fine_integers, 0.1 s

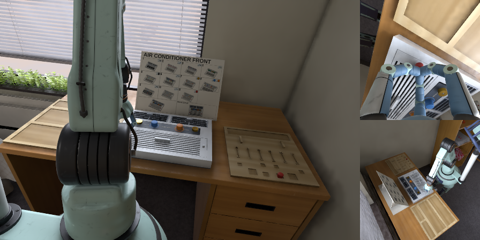R 312 101 53, 1 0 -100, 100 0 1, 0, tips 0 -6 130, 5 3 131, -6 3 131. Base. Camera -325 -175 562, 84 7 -54, 13 -99 7
31182,10052,5332,22143,22216,171,0,0,-616,13028,526,317,13070,-649,304,13073,0,0,0

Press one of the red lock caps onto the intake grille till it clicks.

31042,9996,4531,22177,22245,52,589,0,595,12271,-1264,-736,11668,1176,-683,11617,14,4,0
